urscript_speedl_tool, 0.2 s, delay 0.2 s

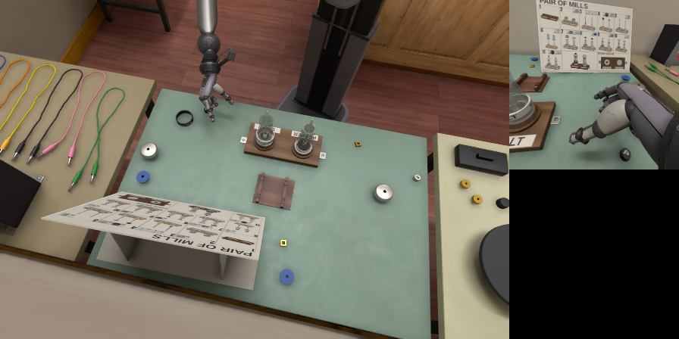R -93 806 569, 52 73 -44, -64 0 -77, 51, tips 13 -4 105, 13 83 105, 5 37 62, -8 34 55. Base. Camera 897, 1 91 41, 100 -2 0

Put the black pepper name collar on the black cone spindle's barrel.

speedl(in_tool([-0.179, 0.095, -0.087, -0.03, 0.02, 0.04]), a=5)
rq_move(93)
set_thumb([0.000, 0.000, 0.000])
set_index([0.000, 0.000, 0.000])
set_middle([0.000, 0.000, 0.000])
set_ring([0.000, 0.000, 0.000])
set_base([0.000, 0.000, 0.00])
